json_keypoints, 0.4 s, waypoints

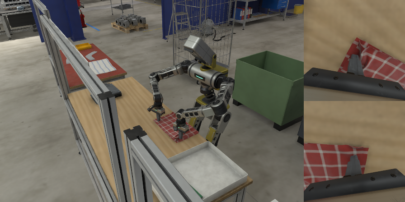R 414 -150 818, 0 0 -100, 21 -98 0, 0. L 417 141 818, 0 0 -100, 21 -98 0, 0. Base. Camera 1315 1222 1977, -45 -73 -51, -83 55 -6
{"right": {"points": [414.1, -150.1, 937.6, 412.1, -140.5, 817.6, 416.3, -160.1, 817.6]}, "left": {"points": [416.0, 141.5, 938.1, 418.6, 131.7, 818.1, 414.5, 151.3, 818.1]}, "base": [0.0, 0.0, 0.000]}

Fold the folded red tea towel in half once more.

{"right": {"points": [414.0, -150.2, 931.1, 412.0, -140.5, 811.1, 416.2, -160.2, 811.1]}, "left": {"points": [416.2, 141.7, 931.7, 418.8, 131.7, 811.8, 414.7, 151.3, 811.7]}}
